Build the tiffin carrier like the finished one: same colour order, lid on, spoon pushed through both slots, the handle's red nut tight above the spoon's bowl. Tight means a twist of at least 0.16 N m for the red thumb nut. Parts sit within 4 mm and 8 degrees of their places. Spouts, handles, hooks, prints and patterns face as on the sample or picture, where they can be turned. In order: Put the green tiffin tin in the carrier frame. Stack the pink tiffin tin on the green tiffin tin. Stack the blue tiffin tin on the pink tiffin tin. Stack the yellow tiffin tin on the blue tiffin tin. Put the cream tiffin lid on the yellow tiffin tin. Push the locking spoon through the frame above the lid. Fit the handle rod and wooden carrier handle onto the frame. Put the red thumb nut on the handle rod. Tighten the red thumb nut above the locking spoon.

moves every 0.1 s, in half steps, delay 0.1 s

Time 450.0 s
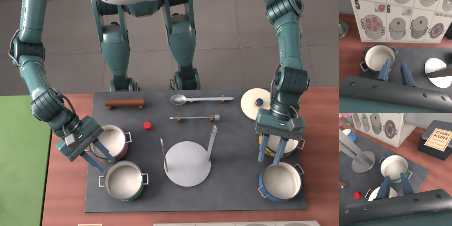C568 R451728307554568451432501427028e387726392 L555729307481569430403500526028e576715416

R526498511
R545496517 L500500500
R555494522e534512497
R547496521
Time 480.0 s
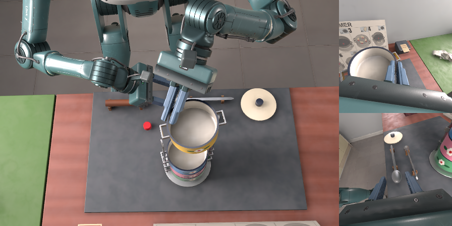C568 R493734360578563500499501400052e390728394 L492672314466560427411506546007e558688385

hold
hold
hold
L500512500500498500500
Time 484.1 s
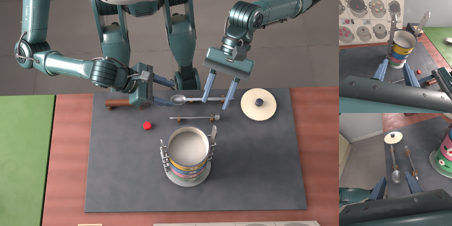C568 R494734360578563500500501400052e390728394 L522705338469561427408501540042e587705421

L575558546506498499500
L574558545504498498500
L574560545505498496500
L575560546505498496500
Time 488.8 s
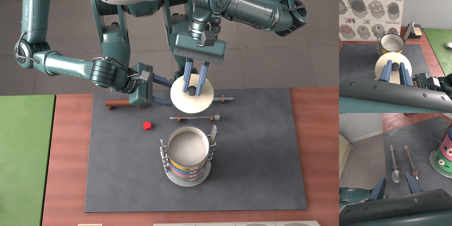C568 R494734360578563500499501400052e390728394 L504692338480568429404501527021e570701398

L480498425500498500500
L489506436500498500500
L498510454
L503506478
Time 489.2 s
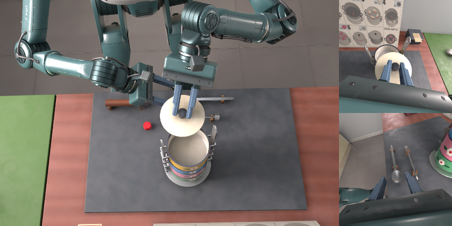C568 R494734360577563500499501400052e390728394 L499691324482568429403501525021e563698391

L505502493
hold
L500500500
L500500500
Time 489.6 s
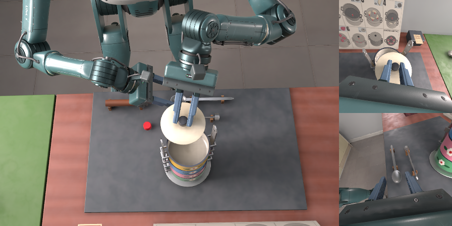C568 R494734360578563500499501400052e390728394 L500692321482567428403500525021e562699391

hold
R504506501 L502502494
R510514500497500500500 L505508482
R517524500 L509514467
R524532500 L511518456
R526532501 L512518459
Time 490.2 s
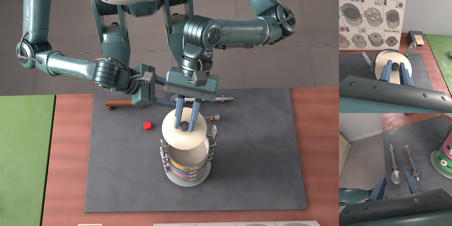C568 R496737360577563500500500400052e391729394 L501694317481568429403500525021e562699391

R522526501 L509520470
R514516500500500500460 L504522481
R506506499500500500460 L500520493
R500502500500500500460 L500514500
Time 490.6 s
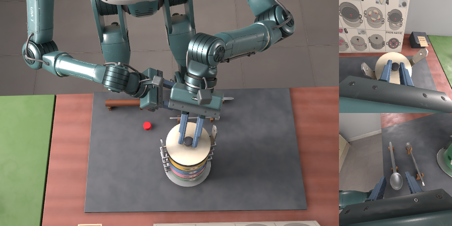C568 R500743360577563500500500400049e395731395 L503699310482567429403500525021e562700391

R498500499500500500460 L502508501500498500500
L500504500500498500521
hold
R500500500
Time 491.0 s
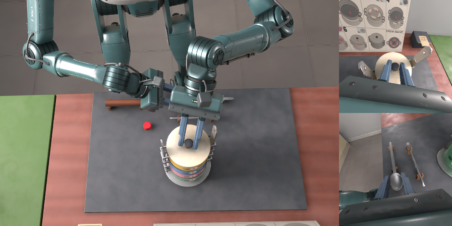C568 R500743360577563500500500400031e395731395 L503701310482567428403500525027e562701392

hold
hold
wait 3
R500482500
R494464498 L502498501
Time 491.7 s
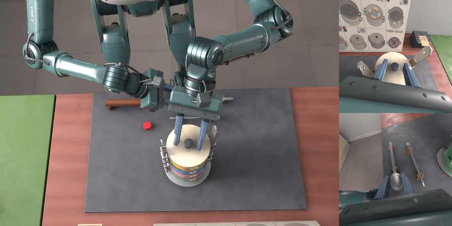C568 R500743360577563500500500400030e395731395 L503701310482567428403501525042e562701392

R467452494500498500500 L504488512
R439452489500496500500e456482496 L507476525500502500497
R422456486498494499500 L508466545498508499500
R417462486500494500500 L505466562497518500500
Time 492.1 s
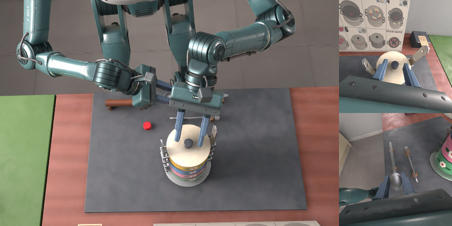C568 R493734359577564501501500400030e390728393 L503698312482567428403501525042e563700392

R423468485500494500500 L503486566499526502500
R427470483501494498500 L499510560499530502500
R418468474500494500500 L501526554499534502500
R410462464500494500500 L503534548499536502500
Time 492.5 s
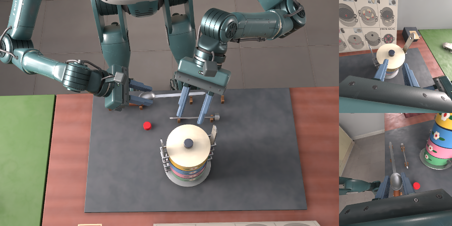C568 R476727356577563504505500400030e377722394 L504695326469566431409501541039e571701399

R411458452500492500500 L510538539499536502500
R417456444500492500500e480468483 L518542530499536502500
R427456434500492500500 L526544526499536502500
R436454423500492500500 L529546521498536503500
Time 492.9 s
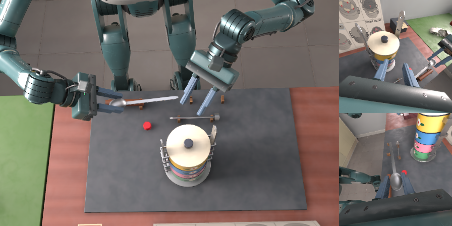C568 R457718346577563508511500401030e369714393 L506703334451565441423500564039e580705411

R449456415500494500500 L530546516498536503500
R460456411500494500500 L533546516499536502500
R471460409500494500500 L533546516497538500500
R481464413499494502500 L534546514497538500500
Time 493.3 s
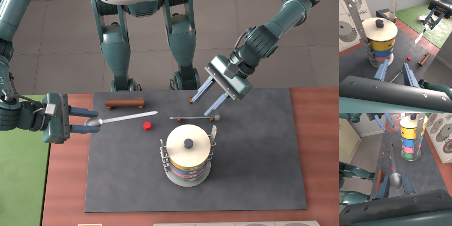C568 R446708328577563513516500401030e373706382 L513713339436563456443500582039e586707421

R489470419499494502500 L535546513499536502500
R494474425499496502500 L535544513499536502500
R499474428500498500500 L534542511499534502500
R505474430500498500500 L532538510499532502500
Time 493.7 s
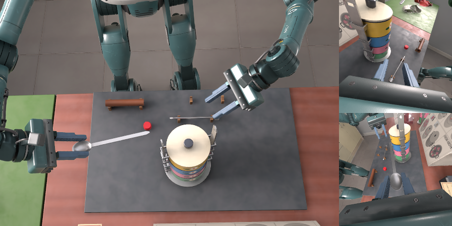C568 R442701310576563516521500402030e384693370 L520723342425561474467500594039e587708424

R514480446500498503500 L533540509499530502500
R525488468 L537546509500530503500
R523496485499500502500 L537544509502526501500
L531536507500520500500
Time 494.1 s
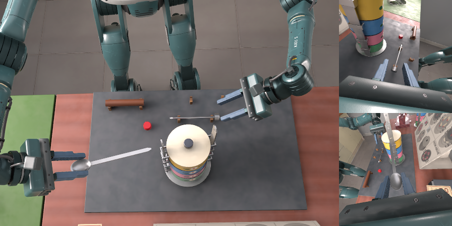C568 R445695299575563518523500403030e396679362 L528732344420559492490500599039e584709421

L520522502498512499500
L509510501
hold
hold
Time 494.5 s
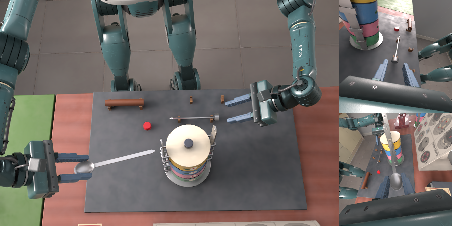C568 R446695298575563517523500403030e398678362 L532737345419559500500500600039e583710419

hold
R513500502500498500500
R524498504
R528498505
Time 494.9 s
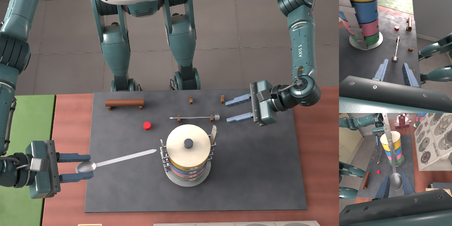C568 R448696299575563518524500403030e398678362 L532737345420559500500500600039e583710420

R524500504
R514500505
hold
hold
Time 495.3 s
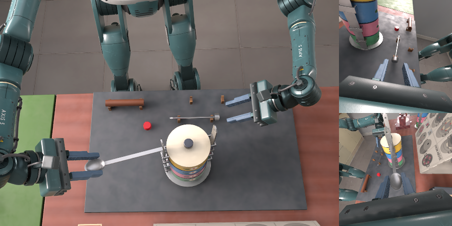C568 R452695300575564518524500403030e400680362 L532737345420559500500500600039e583710420

hold
R516500502
R535500505
R560500513
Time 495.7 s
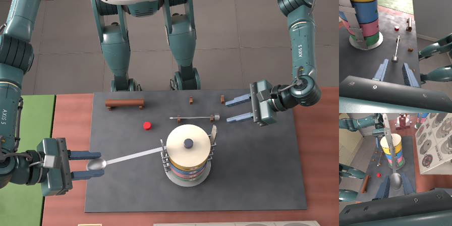C568 R454695300575564518524500403030e400680362 L532737345420559500500500600039e583710420

R572500516
R578500518
R579500519
R566500514
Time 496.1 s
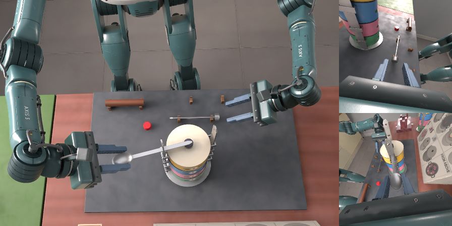C568 R470696304575564518524500403030e404683362 L532737345420559500500500600039e583710420

R551500511
R536498508
R525500506
R513500502
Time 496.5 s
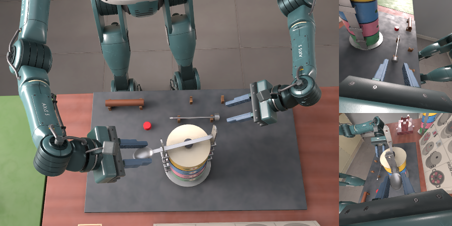C568 R480696306575564518524500403030e409684362 L532737345420559500500500600039e583710420

hold
hold
R500498500
hold
L498502499
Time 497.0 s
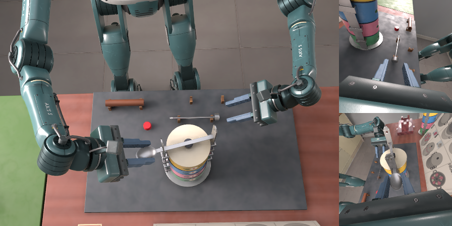C568 R481696306575564518524500403030e410685361 L532737345420559500500500600039e583710420

R507500500 L494508498
R515502503 L486518500502502501500
R519502504e514506500 L477530498
R515502503 L471536499
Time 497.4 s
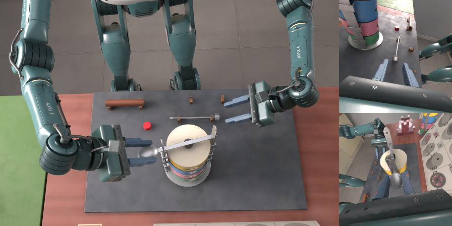C568 R483696307575564518524500403030e411685361 L531739345419559500500499600039e582710419

R509500501 L476530500
L483520500
R503500500 L493510500
L497504500
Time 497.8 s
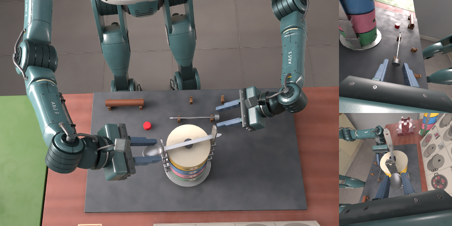C568 R485696307575564518524500403030e412685362 L526745345419559501501499600039e580713419

hold
R500500500500500500521 L500500500500500500461
hold
hold
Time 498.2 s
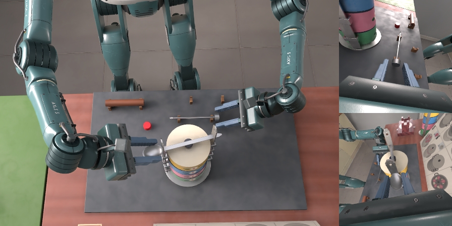C568 R485696307575564518524500403032e413685362 L526746345419559501501499600039e580714419

hold
R500500500
hold
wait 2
R490486498
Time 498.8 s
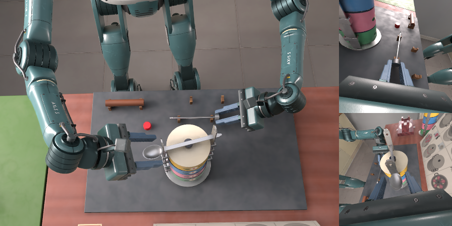C568 R485696307575564518524500403051e413685362 L526746345419559501501499600021e580714419

R475472497500500500488 L500496500
R456468513500502500500 L500484500
R445474537500504500500 L501468498
R446492555500508500500 L508446496500498500500
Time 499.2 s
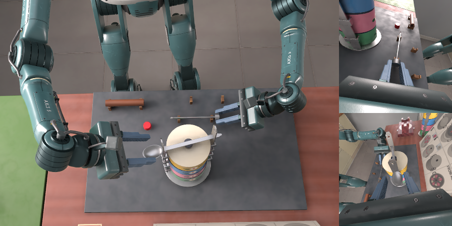C568 R480691308575564518523500403040e409685362 L526744345419559501500499600021e580713419

R457508568500508500500 L516430492500496500500
R465526573501508498500 L522426489499494502500
R465538573501508498500e435568550 L525430486499492502500
R463556577503508500500 L532430483500490500500
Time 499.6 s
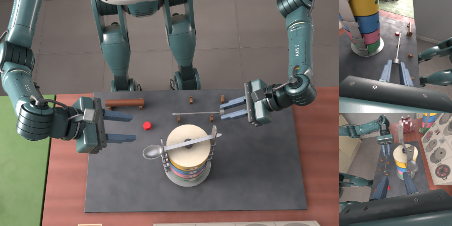C568 R470692322576564513517499402039e392696368 L529731343419559498498500600021e583708417

R466568576501510498500 L538428478500490500500
R467578575501510498500 L548424473500490500500
R468580570501510498500 L555424470500488500500
R470584567501510498500 L558430470500488500500
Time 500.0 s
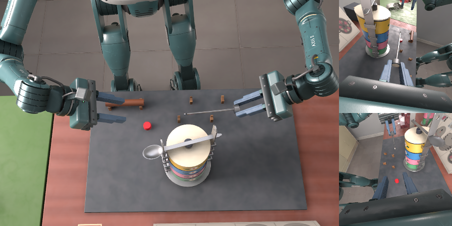C568 R463706338578563507510500400039e377710383 L537715338420559492490500600021e585701415

R471586563501510498500 L555440470500490500500
R473586559500508500500 L551446470500492500500
R475578553500506500500 L547450472500492500500
R481560541500504500500 L546448469500492500500
